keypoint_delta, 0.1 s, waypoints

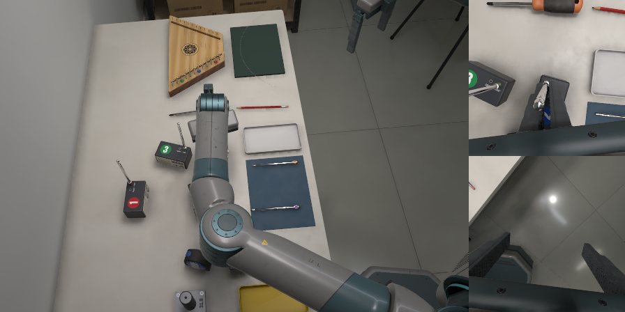R 363 914 945, 0 100 0, 77 0 64, 128. L -105 1055 666, -7 97 23, 95 0 30, 9. Camera 1126, -4 86 51, 100 4 0

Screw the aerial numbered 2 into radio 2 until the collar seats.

R501500501 L502504503512500502489500495
